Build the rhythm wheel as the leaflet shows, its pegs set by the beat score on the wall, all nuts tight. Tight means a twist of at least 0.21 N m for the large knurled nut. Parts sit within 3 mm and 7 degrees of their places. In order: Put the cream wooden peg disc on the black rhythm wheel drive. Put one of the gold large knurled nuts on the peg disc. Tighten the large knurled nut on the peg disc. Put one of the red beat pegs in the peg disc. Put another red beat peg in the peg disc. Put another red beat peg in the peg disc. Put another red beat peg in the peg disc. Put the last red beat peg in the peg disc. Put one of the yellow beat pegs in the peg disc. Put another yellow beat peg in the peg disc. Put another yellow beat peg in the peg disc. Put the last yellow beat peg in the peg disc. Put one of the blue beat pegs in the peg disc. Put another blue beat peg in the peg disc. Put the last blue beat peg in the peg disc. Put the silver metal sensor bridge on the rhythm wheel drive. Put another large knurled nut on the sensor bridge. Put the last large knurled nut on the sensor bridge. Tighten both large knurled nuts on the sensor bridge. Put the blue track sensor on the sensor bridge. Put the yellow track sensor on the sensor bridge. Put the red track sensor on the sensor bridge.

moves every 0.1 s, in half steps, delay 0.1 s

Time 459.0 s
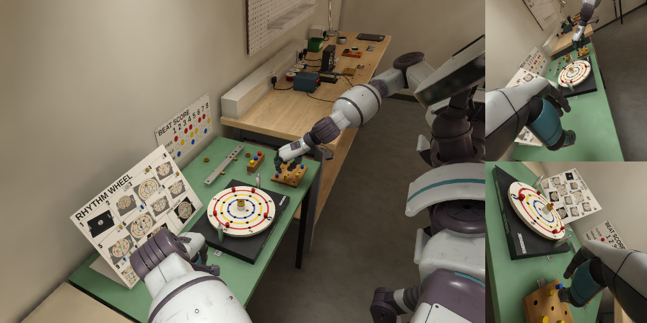C536 R539713520485594532401489487011t521535654i523580655m509554593e667626560 L464680371500600500494500400042t522473653i534411654m509411654e525627255

R503546501
R500528500
R500514500
hold
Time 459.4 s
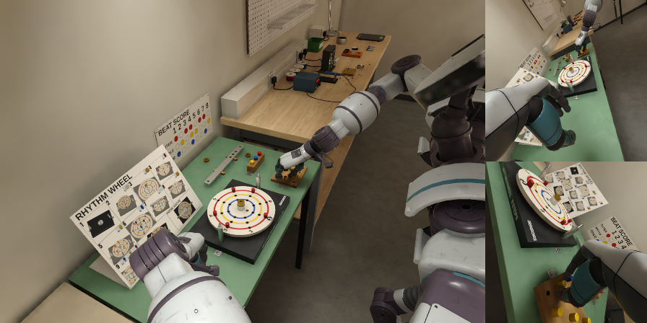C536 R541723521485594532401489487011t521535654i523580655m509554593e666629560 L464680371500600500494500400042t522473653i534411654m509411654e525627255

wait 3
Rt501500499
hold
hold
Rt501500500
Rt500502500i500497500
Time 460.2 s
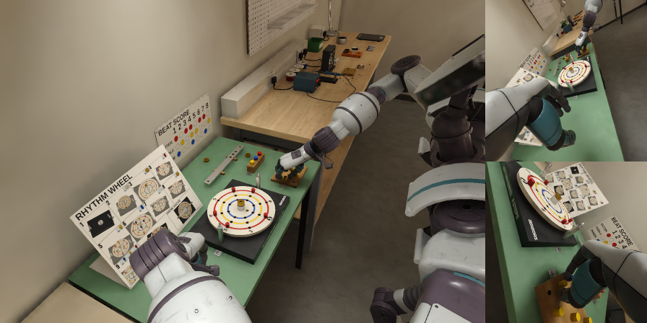C536 R541724521485594532401489487011t521536653i523580655m509554593e666629560 L464680371500600500494500400042t522473653i534411654m509411654e525627255

Rt500503501i500495500
hold
Rt500504500i501495500
Rt500505500i500495500
Rt500505500i500495500
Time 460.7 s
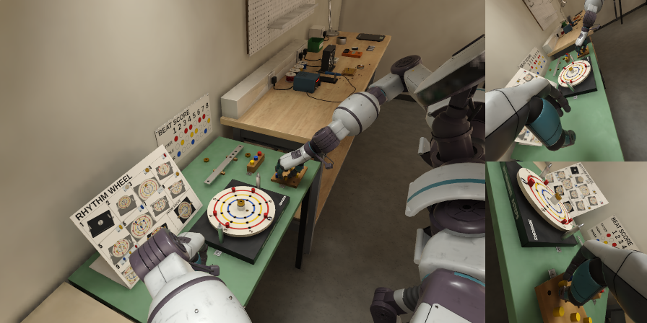C536 R541724521485594532401489487006t521538653i524575655m509554593e666629560 L464680371500600500494500400042t522473653i534411654m509411654e525627255

Rt500502500i500497500
Rt501503499i501497499m500500499
Rt501506498i501493498m500500497
Rt501509497i501491497m500499496
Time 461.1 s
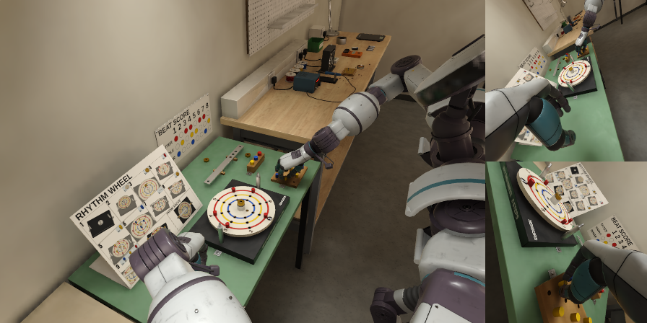C536 R541724521485594532401489487002t521541654i524572655m509554593e666629560 L464680371500600500494500400042t522473653i534411654m509411654e525627255

R500498500m500500496
R500492500t501510497i502490497m500500496
R499480498m500500496
R496468495m500500496
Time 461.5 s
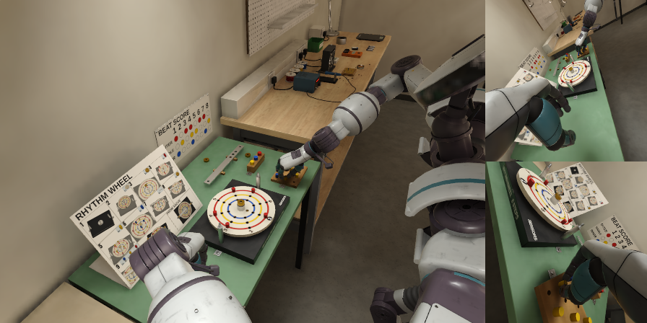C536 R541723521485594532401489487001t521542653i524571655m509554588e666629560 L464680371500600500494500400042t522473653i534411654m509411654e525627255

R487460480500498500500m500500496
R473460457
R460462437500496500500m500500496e433488507
R449464422500496500500e409488506
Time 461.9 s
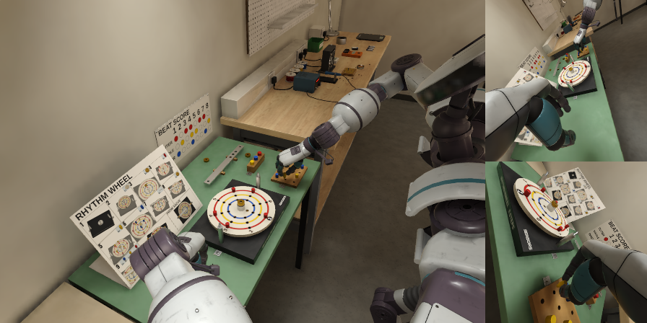C536 R538716517485594532402489486000t521542653i525571655m509554583e663627560 L464680371500600500494500400042t522473653i534411654m509411654e525627255

R443466413500494500500e393492500
R442470405499494498500t502510498m500501498e383494496
R441474403500494500500e381494492
R441480403500494500500e378498485
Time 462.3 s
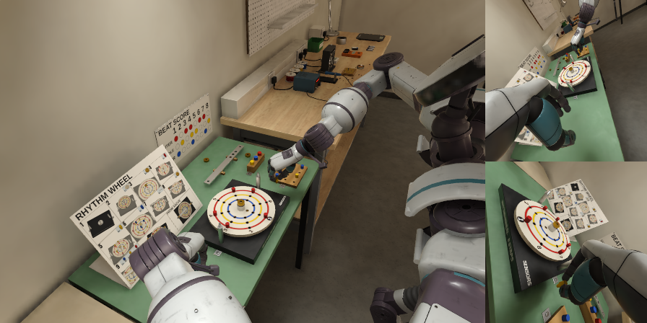C536 R527709500484594531402489483000t521542653i525571655m509554580e643625561 L464680371500600500494500400042t522473653i534411654m509411654e525627255

R443484409e382500479
R447490416500496500500e391502475
R454498428501496502500e409506476
R466508445501496502500
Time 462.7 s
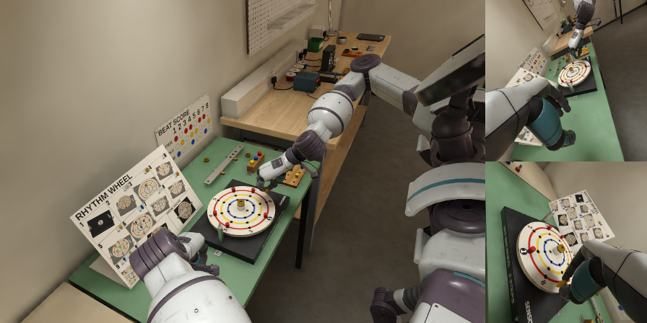C536 R515706481483594530403489480001t521542653i525571655m509555579e619625557 L464680371500600500494500400042t522473653i534411654m509411654e525627255

R478514464
R491516484
R498514496
hold
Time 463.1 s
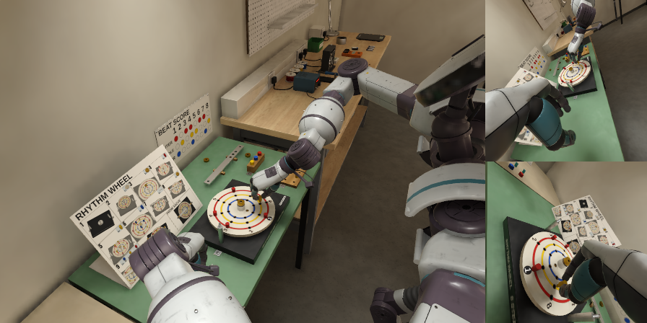C536 R510708472483594530403489478001t521542653i525571655m509555579e608627553 L464680371500600500494500400042t522473653i534411654m509411654e525627255

hold
hold
hold
Rt503510497m500501499
hold
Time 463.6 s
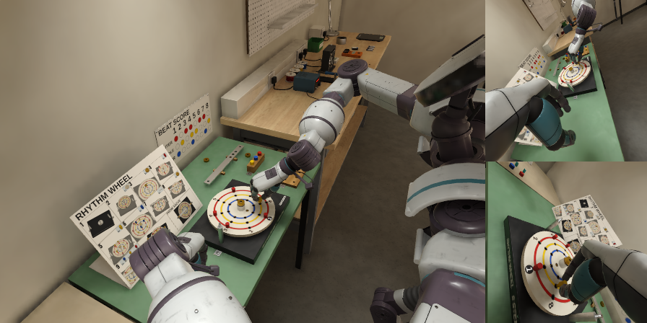C536 R510709473482594530403489478001t521542653i525571655m509555579e608628553 L464680371500600500494500400042t522473653i534411654m509411654e525627255

hold
R498500501
R498502501
R498504501
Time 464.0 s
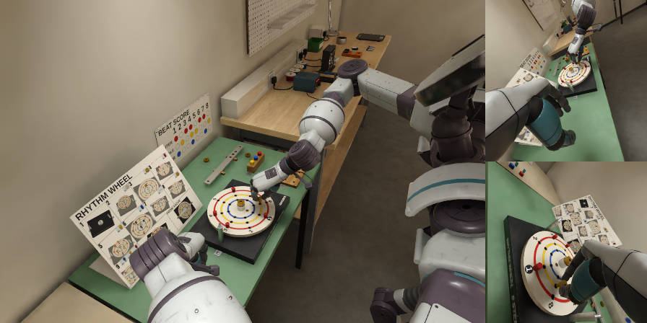C536 R510709473482594530403489478001t522542653i525571655m509556578e608628553 L464680371500600500494500400042t522473653i534411654m509411654e525627255

R500504500
R500506500
R500506500
R500508500
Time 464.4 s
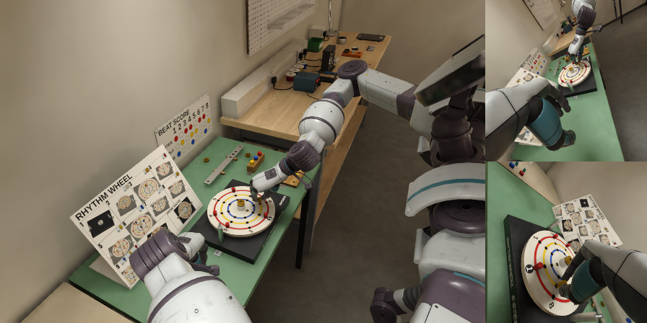C536 R510710473482594530403489478001t522542653i525571655m509556578e608629553 L464680371500600500494500400042t522473653i534411654m509411654e525627255

R501506497
R502508499
R500508500
R500508500
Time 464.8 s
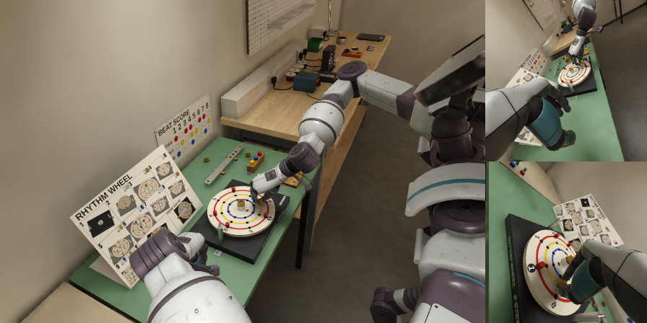C536 R510711473482594530403489478001t522542653i525571655m509556578e608630553 L464680371500600500494500400042t522473653i534411654m509411654e525627255

R500506500
R500504500
R500504500
hold
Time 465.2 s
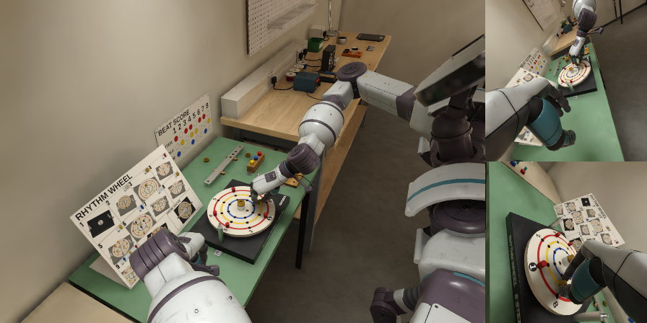C536 R510713473482594530403489478001t522542653i525571655m509556578e608631553 L464680371500600500494500400042t522473653i534411654m509411654e525627255

hold
hold
Rt501505499i500495499
Rt499500500i500499500
Rt500499500i500501500
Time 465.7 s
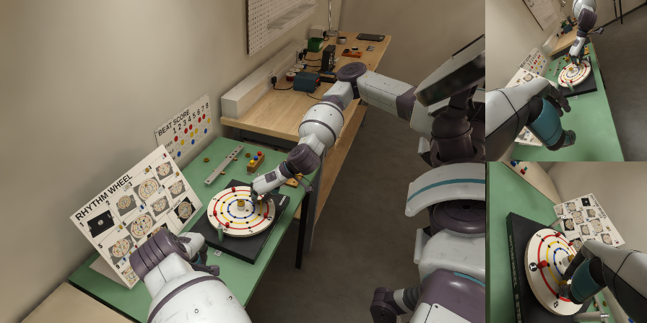C536 R510713473482594530403489478002t521542653i524572655m509556578e608631553 L464680371500600500494500400042t522473653i534411654m509411654e525627255

R500500500
Rt501499500i500501500
Ri500501500
Rt501495500i500505500m500500501
Rt500493499i499508499m500500502
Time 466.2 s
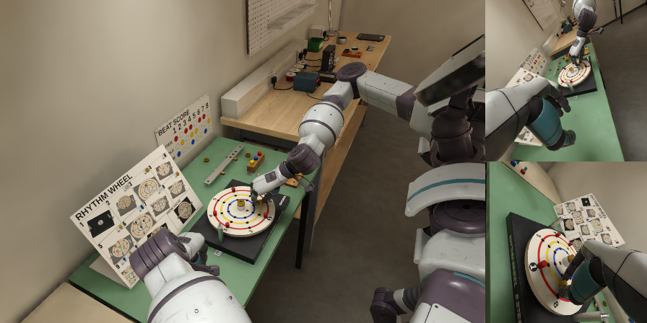C536 R510713473482594530403489478004t521540653i524573656m509556578e608631553 L464680371500600500494500400042t522473653i534411654m509411654e525627255

Rt500492499i499506499m500498508
Rt500497500m500500507
Rt500501500m500498509
Rm500500507
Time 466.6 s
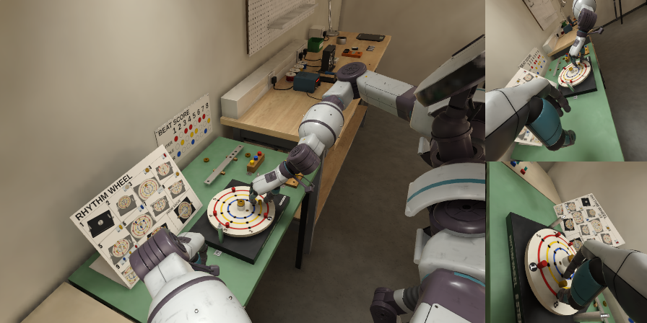C536 R510713473482594530403489478014t521533653i524580655m509555584e608631553 L464680371500600500494500400042t522473653i534411654m509411654e525627255

R500498500m500499505
R500494500e498488501
R500488500m499500502
R500480500
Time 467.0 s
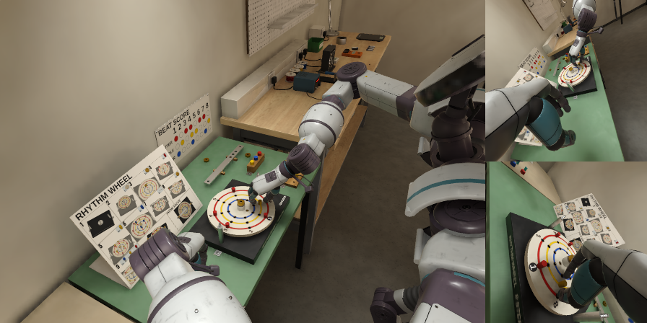C536 R510712473482594530403489478012t522535653i524580654m509554591e608630553 L464680371500600500494500400042t522473653i534411654m509411654e525627255

R506476508
R514472522
R524476542
R537486560e578480523
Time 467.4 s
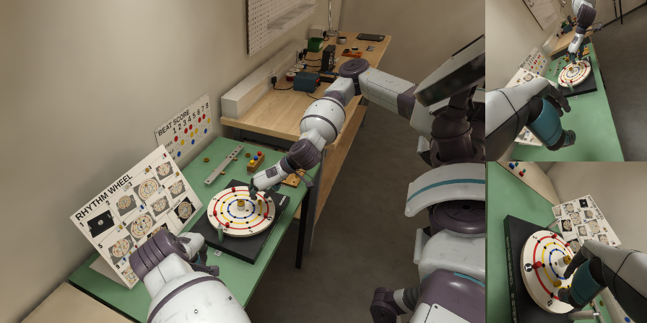C536 R511708474482594530403489478012t522535653i524580655m508554593e611627554 L464680371500600500494500400042t522473653i534411654m509411654e525627255

R545496574499500498500e596484526
R552504584e611488524
R554508590e617492519
R555510592e621496513
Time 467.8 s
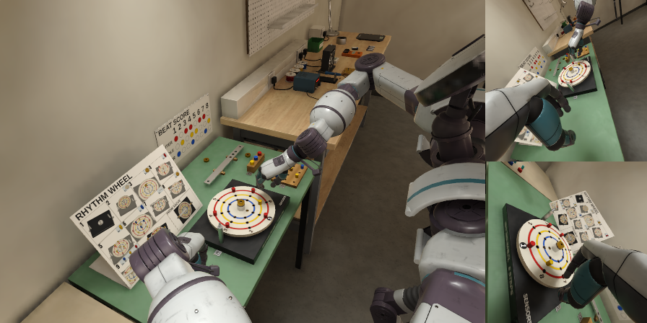C536 R520706488483594530403489478012t522535653i524580655m508554593e630624559 L464681371500600500494500400042t522473653i534411654m509411654e525627255

R556514589e619498508
R554516590e614500501
R554518590e610496496
R552520591
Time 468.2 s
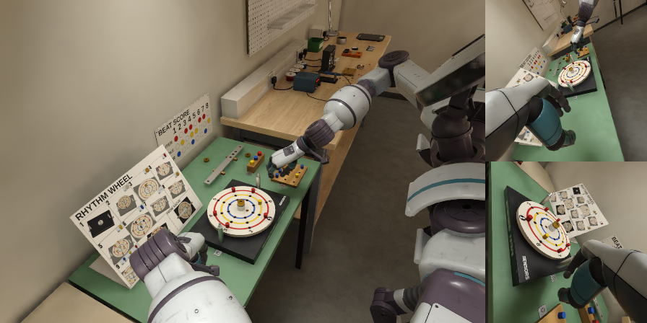C536 R531709507482594530403489478012t522535653i524580655m508554593e654624561 L464680371500600500494500400042t522473653i534411654m509411654e525627255

R552522591
R552524586
R550528581
R544532572
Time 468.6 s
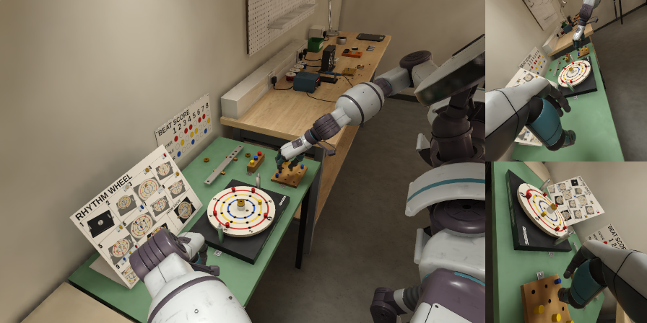C536 R542713525482594531403489478012t522535653i524580655m508554593e674624559 L464680371500600500494500400042t522473653i534411654m509411654e525627255

R533536556
R517540530
R507538510
R501526502
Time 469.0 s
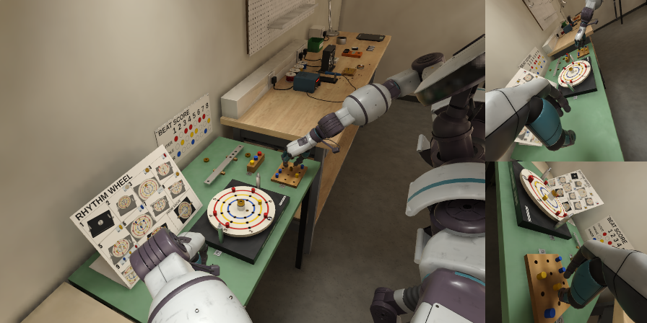C536 R549720537482594530403489478012t522535653i524580655m508554593e684626556 L464680371500600500494500400042t522473653i534411654m509411654e525627255

R500514500
hold
hold
Rt500501501
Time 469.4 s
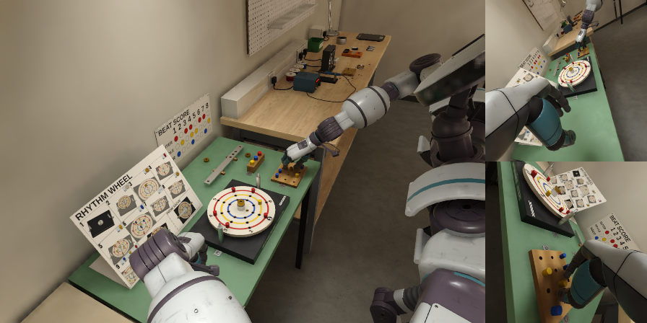C536 R549724537483594531403489478012t521535653i524580655m508554593e683626557 L464680371500600500494500400042t522473653i534411654m509411654e525627255

hold
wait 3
Rt501505500i500498501
Rt500506500i500497501
Rt500506499i500496500
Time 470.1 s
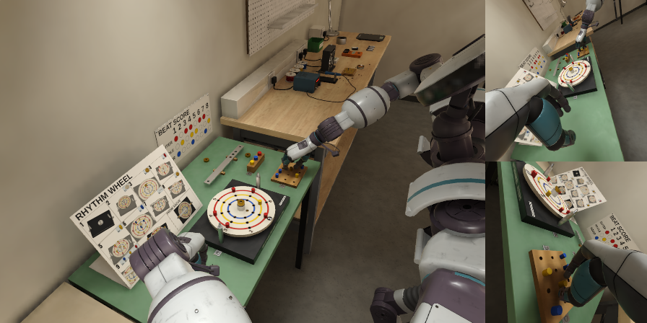C536 R549723537483594531403489478010t521536654i524580655m508554593e683626557 L464680371500600500494500400042t522473653i534411654m509411654e525627255

Rt500506500i500493500
Rt501505500i501493500
Ri501494500
Rt501502499i501497499
